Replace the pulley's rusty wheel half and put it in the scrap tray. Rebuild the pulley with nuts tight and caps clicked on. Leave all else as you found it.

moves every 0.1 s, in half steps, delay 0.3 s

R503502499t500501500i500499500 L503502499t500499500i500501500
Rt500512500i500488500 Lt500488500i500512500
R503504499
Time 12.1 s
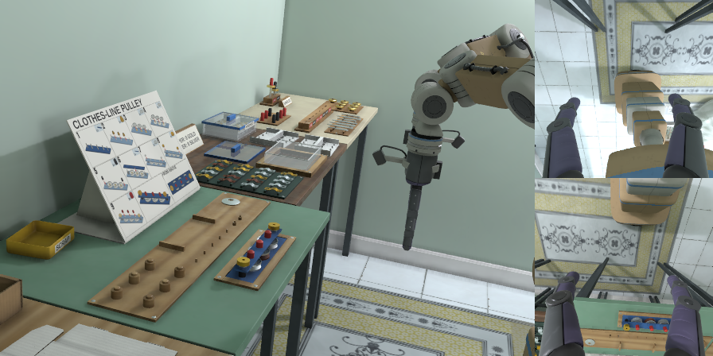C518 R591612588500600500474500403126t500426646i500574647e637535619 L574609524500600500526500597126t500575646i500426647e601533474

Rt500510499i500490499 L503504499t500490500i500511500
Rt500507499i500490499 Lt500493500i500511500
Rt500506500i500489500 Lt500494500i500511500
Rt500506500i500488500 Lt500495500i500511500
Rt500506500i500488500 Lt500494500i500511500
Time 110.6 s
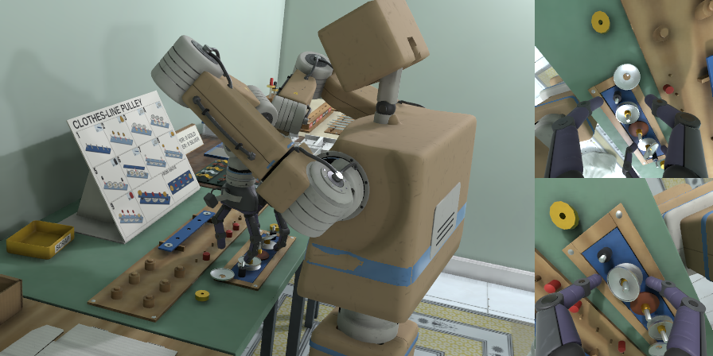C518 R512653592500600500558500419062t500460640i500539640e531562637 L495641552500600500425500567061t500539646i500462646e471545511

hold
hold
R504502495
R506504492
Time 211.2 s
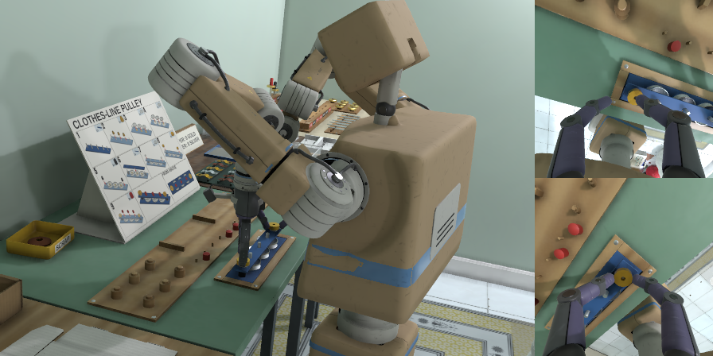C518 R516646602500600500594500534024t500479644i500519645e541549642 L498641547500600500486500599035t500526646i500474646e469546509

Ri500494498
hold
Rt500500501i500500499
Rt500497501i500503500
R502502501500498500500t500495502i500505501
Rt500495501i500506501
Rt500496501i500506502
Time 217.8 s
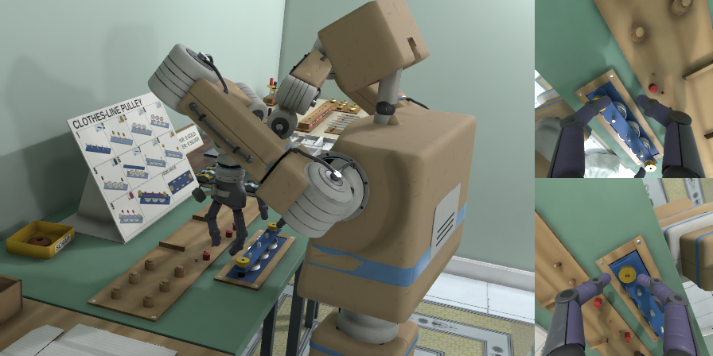C518 R514642603500600500565500424038t500473646i500527646e542550643 L488641558500600499429501571037t500527646i500473646e469549513

R454502517500464500500 L476504525500464500500
R454502517501464503500 L480510522501468503500
R458502517501466503500 L487518516501476503500
R464508513501472503500 L494522508502486501500
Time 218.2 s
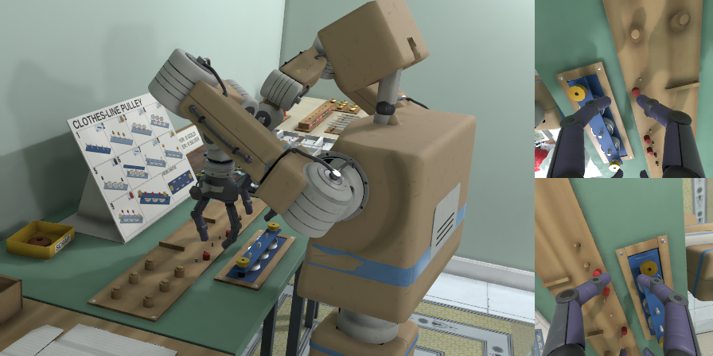C518 R505641607501600500581499442038t500473646i500527646e541550642 L482641564501600500412501548037t500527646i500473646e469551515

R472516510499478502500 L499522502
R485520504500486500500 L501514498
R495520502
R501512498
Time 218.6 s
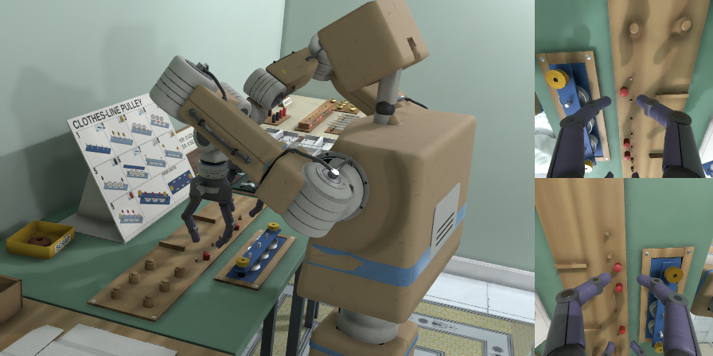C518 R495642611500600500593500463038t500473646i500527646e538551638 L479644568500600500405500531037t500527646i500473647e468554518

hold
R503502499
hold
hold
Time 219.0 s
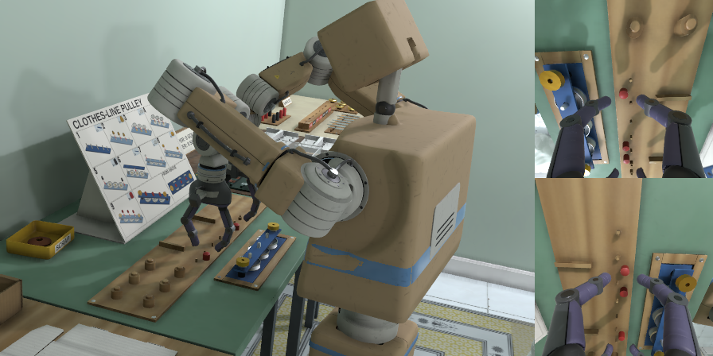C518 R493645611501600500595499469038t500473646i500527646e536553637 L479646568500600500405500531037t500527646i500473647e468555518

hold
R503502499
R503504499
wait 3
R503512499501500503500t500505500i500496500 L503514499t500495500i500505500
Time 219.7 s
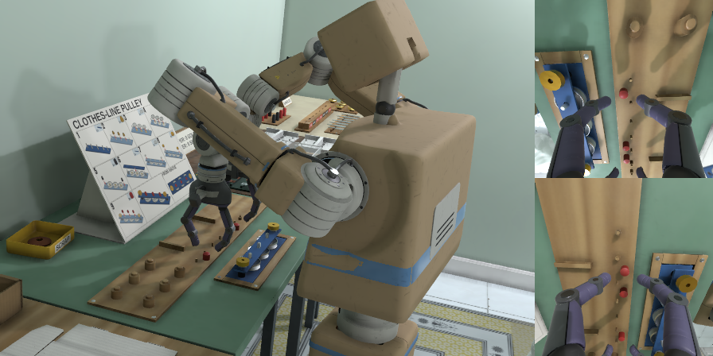C518 R493645611500600500595500469038t500473646i500527646e536553637 L479646568500600500405500531037t500527646i500473647e468555518

R505524498 L503526499497500501500
R504530500t500505500i500496500 L503530499t500495500i500505500
R504528500t500505500i500496500 L502526501t500495500i500505500e501506507
R503518499t500505500i500496500 L503516499t500495500i500505500e501502503
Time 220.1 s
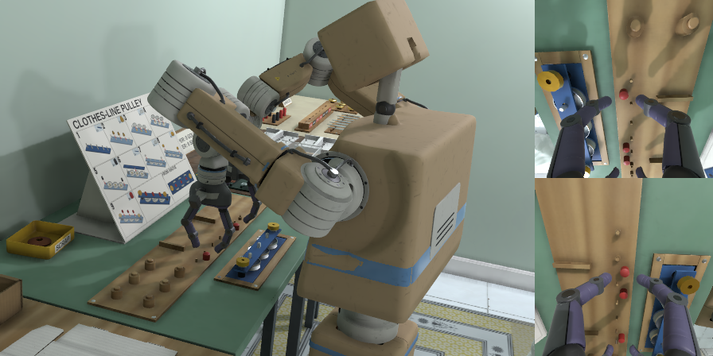C518 R493647611499600500595501469033t500475646i500525646e536554638 L479647567500600500405500531032t500524646i500475647e468556519

Rt500505500i500496500 Lt500495500i500505500
Rt500505500i500496500 Lt500495500i500505500
Rt500505500i500496500 Lt500495500i500505500
Rt500505500i500496500 Lt500495500i500505500
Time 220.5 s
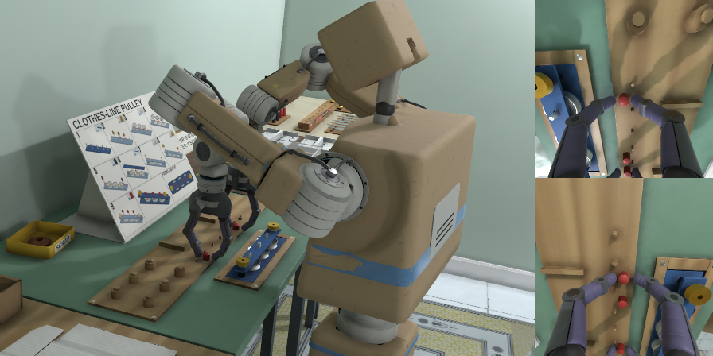C518 R493652611499600500595501469022t500482646i500521646e535557638 L479652568500600499405500531020t500518646i500481647e468558521

Rt500505500i500496500 Lt500498499i500503499
Rt500501499i500498499 Lt500496498i500507497
Rt500504498i500493498
Lt500494498i500508497
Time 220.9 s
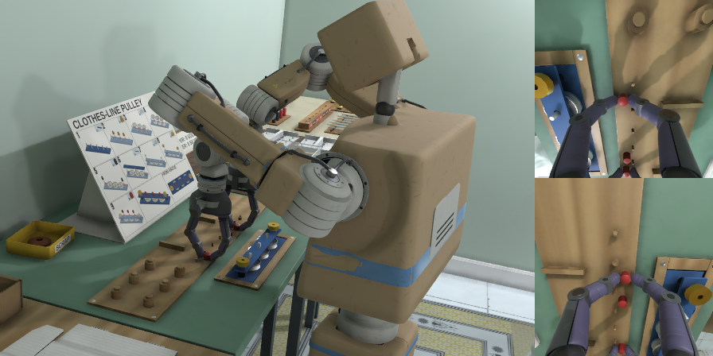C518 R493652611499600500595501469014t500487646i500517647e535557638 L479652568500600499405500531013t500514647i500484647e468558521

Li500507498
hold
R503500499
R503492499 L501492498
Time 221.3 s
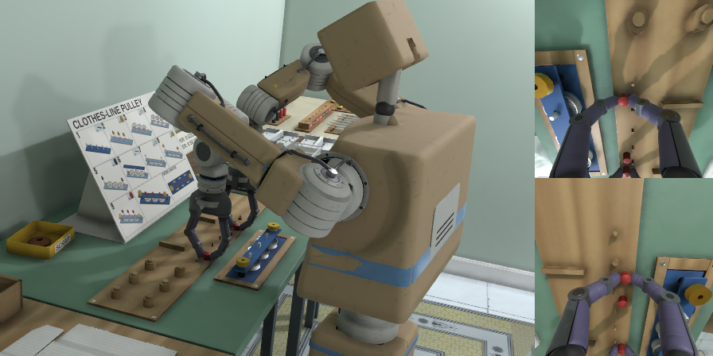C518 R493652611499600500595501469012t500488646i500516646e535557638 L479652568500600499405500531012t500514646i500485646e468558521

R503482499 L501482498
R503478499 L503478499
R503478499 L503478499
R507468494e510474491 L507468499
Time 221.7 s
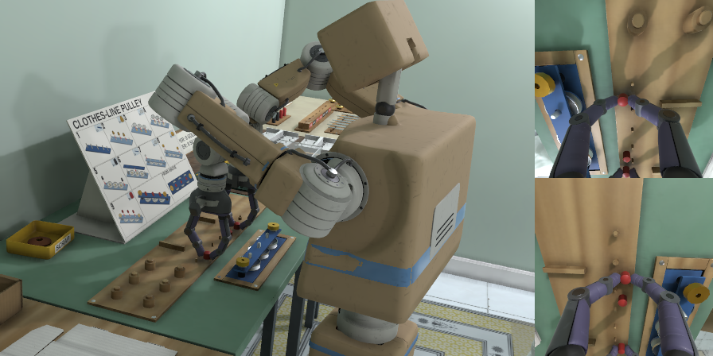C518 R493650611499600500595501469012t500488646i500516646e535556638 L479650568500600499405500531012t500513646i500485647e468558520

R515462485e515468491 L517460496
R535472465 L541470489
R551486448 L565484484500498500500
R561496435 L581494483
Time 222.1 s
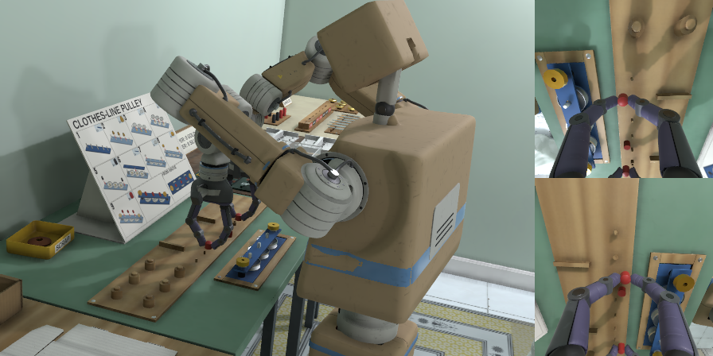C518 R494644611499600500595501469012t500488646i500516646e537552638 L480644568500600499405500531012t500513646i500485647e469554519

R563502433 L586502482
R554506445 L570510484
R540512456 L548514490e509500515
R524514475 L525516493e505500509
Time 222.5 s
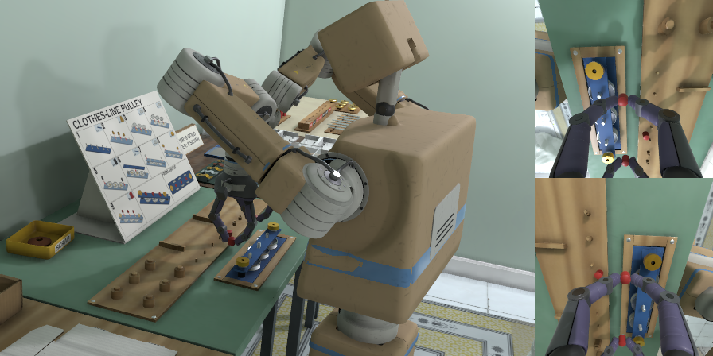C518 R505641599499600501595501469012t500488646i500516646e539548636 L494640565499600500405499530012t500513646i500485647e472551519

R510512491 L508514497
R503508497
hold
L503502499
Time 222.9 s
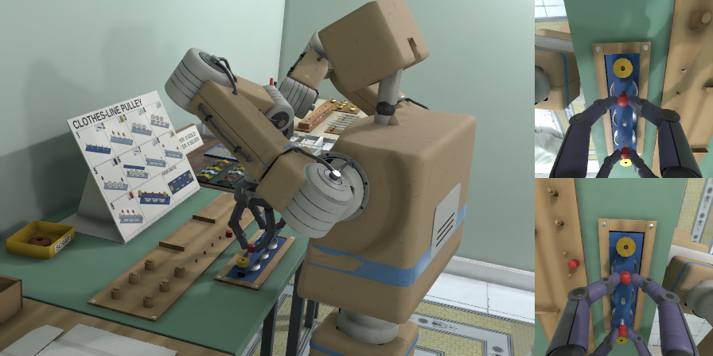C518 R512643592499600501595501469012t500488646i500516646e537549633 L503643562499600499405500530012t500513646i500485647e474551523

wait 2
R498504499 L501502498
R496504498498498499500 L498504499503500499500
R499506497 L500508500
R501510498 L501510498500500500500
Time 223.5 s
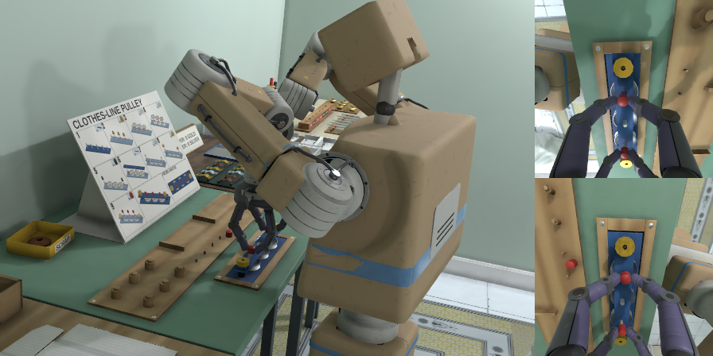C518 R512643591499600500595501469012t500488646i500516646e536549633 L503643563500600499405500530012t500513646i500485647e474552524

R503512499 L501510498
R503510499 L503510499
L503506499
hold
